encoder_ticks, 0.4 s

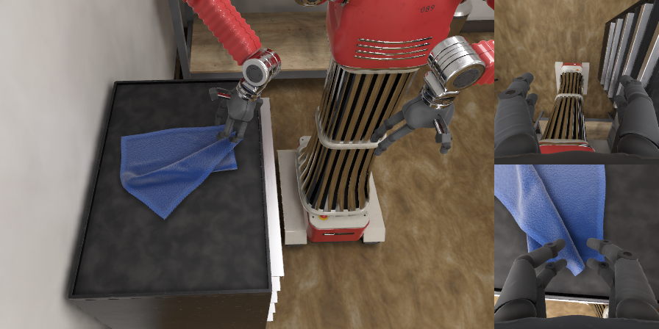R joints -12 114 -9 137 -108 75 50, 306 -480 55, 4 -40 -91, -100 -9 0, 31, tips 18 -24 147, 18 24 147, -18 24 146, -18 -24 147. L joints 100 7 -83 85 -82 98 -11, 468 -57 191, 0 0 -100, 0 -100 0, 126, tips 18 74 147, 18 -74 147, -18 -74 147, -18 74 147. Torso joints 510. Camera 983 -438 908, -55 1 -84, 3 100 0
1916,3346,1943,3607,820,2898,2617,31,18,-24,147,18,24,147,-18,24,146,-18,-24,147,3190,2126,1099,3014,1118,3167,1925,126,18,74,147,18,-74,147,-18,-74,147,-18,74,147,510

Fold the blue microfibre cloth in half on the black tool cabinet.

1975,3381,1958,3506,923,2884,2453,31,18,-23,146,18,23,147,-18,25,146,-18,-24,147,3191,2125,1099,3013,1118,3168,1925,126,18,74,147,18,-74,147,-18,-74,147,-18,74,147,510
